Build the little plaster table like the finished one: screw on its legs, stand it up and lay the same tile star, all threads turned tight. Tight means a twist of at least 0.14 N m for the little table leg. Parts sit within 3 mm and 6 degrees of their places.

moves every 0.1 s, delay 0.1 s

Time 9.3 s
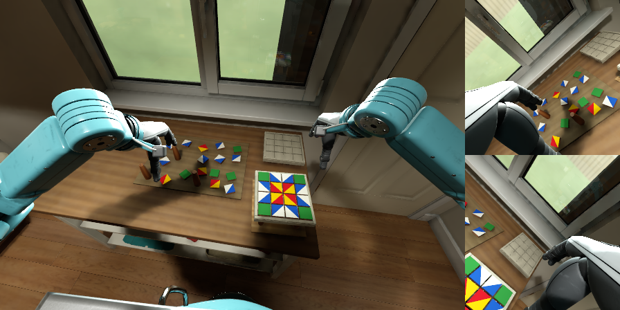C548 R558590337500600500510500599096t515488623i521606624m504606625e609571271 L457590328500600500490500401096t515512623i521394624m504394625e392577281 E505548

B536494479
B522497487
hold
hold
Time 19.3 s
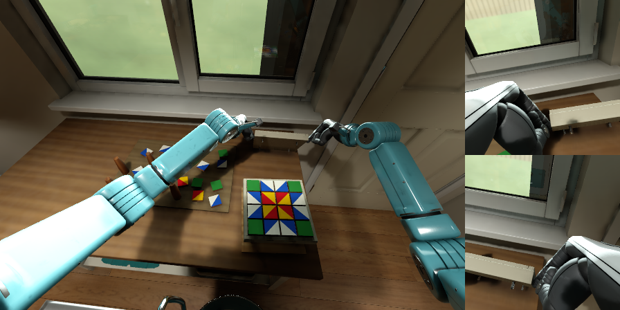C548 R570613370450584520531496595000t521543580i518545624m506543574e595592266 L519614375553584510513504401000t521456580i517451625m506457574e444587295 E505548

R490476501i501497499 L511475496i502509497
R490472500i501497499 L510470496
R489470500i501497499 L510468496i502511496
R489473500i501496499 L510471496i502510496
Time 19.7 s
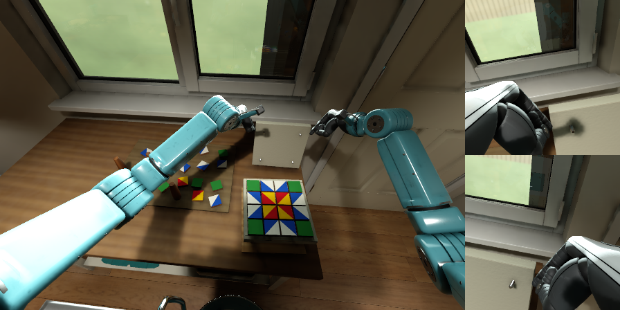C548 R570604370450584520531496595000t521544580i517547624m506543574e596589268 L519604375553584510513504401000t521456580i517451625m506457574e444585297 E505548

R490482500 L511481496i502509496
R490492500i501496499
Li502510496
hold
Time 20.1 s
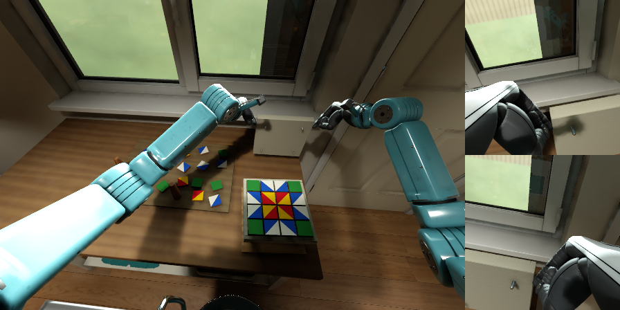C548 R570598370450584520531496595000t521544580i517550625m506543574e597587270 L519598375553584510513504401000t521456580i518453624m506457574e444582299 E505548

hold
Ri502491497 Li500506498
Li500505498 B500501500
Ri502490497 B500503501
